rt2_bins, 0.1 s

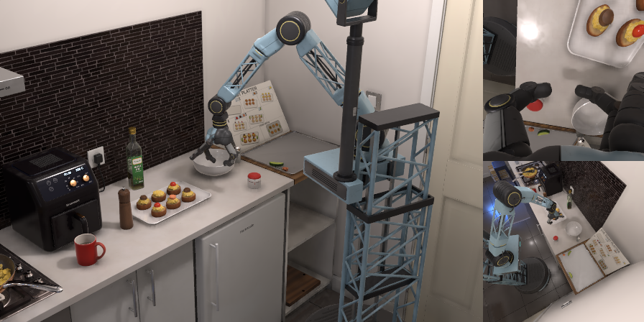R 534 430 152, 1 1 -100, 84 54 1, 39, tips 0 -32 158, 30 123 158, 0 30 160, -30 124 157. Camera -1778 1578 1354, 80 -43 -42, -48 -88 0

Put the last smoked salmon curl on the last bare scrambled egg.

0 129 109 128 128 128 128 188 128 128 128 128 128 128 128 128 128 128 128 128
